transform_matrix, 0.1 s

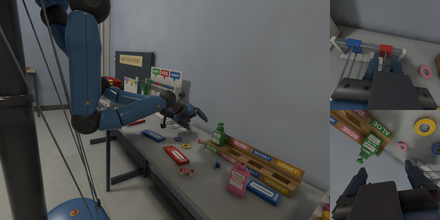R 539 -338 140, 79 -21 -58, -26 74 -62, 94. L 643 -167 71, 84 -12 -54, -14 -99 0, 30. Base. Camera -126 -775 421, 68 68 -28, 72 -68 10
right matrix: -0.553 -0.262 0.791 0.539 -0.645 0.736 -0.208 -0.338 -0.527 -0.625 -0.576 0.140; gripper: 0.094
left matrix: 0.532 -0.139 0.835 0.643 -0.074 -0.990 -0.117 -0.167 0.844 0.000 -0.537 0.071; gripper: 0.030
base: 0.000 0.000 0.000

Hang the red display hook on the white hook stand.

right matrix: -0.553 -0.261 0.791 0.539 -0.645 0.736 -0.208 -0.338 -0.527 -0.625 -0.576 0.140
left matrix: 0.533 -0.139 0.835 0.643 -0.074 -0.990 -0.117 -0.167 0.843 0.001 -0.538 0.071; gripper: 0.001
